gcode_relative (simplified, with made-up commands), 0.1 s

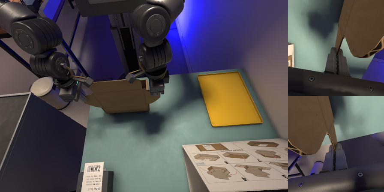R 584 -115 1032, 0 0 -100, 100 0 0, 2. L 581 184 1033, 0 0 -100, -100 -3 0, 2. Base. Camera 871 170 1522, -49 -6 -87, 3 100 -9

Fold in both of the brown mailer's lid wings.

T1 G91 G1 X-3.5 Y1.0 Z0.0 A0.0 B0.0 C-4.6 S0.4
T2 G91 G1 X-3.4 Y-0.4 Z0.0 A0.0 B0.0 C4.2 S0.0
